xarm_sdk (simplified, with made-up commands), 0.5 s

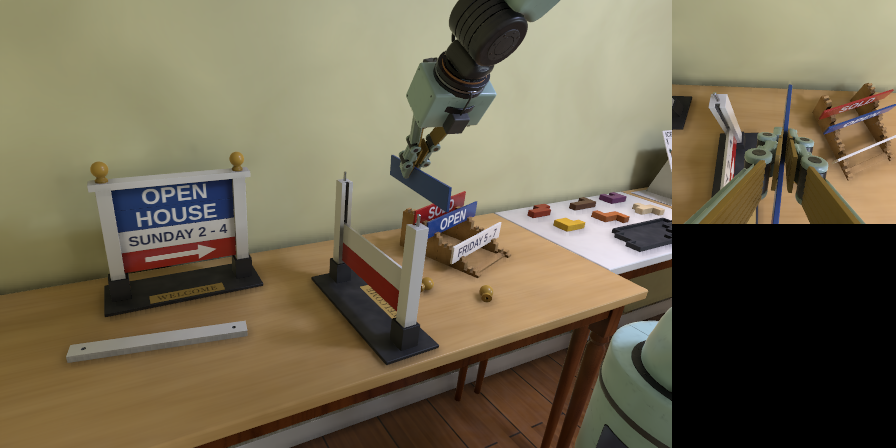R 264 -514 311, -10 -59 -80, -99 14 2, 4. Base. Camera 809 239 566, -41 -82 -40, -90 43 4
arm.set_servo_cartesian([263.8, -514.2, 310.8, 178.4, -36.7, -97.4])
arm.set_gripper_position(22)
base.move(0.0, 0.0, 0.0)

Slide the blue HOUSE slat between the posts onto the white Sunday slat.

arm.set_servo_cartesian([363.9, -503.4, 348.5, 180.0, -36.3, -88.5])
arm.set_gripper_position(0)
base.move(0.1, 0.0, 0.0)
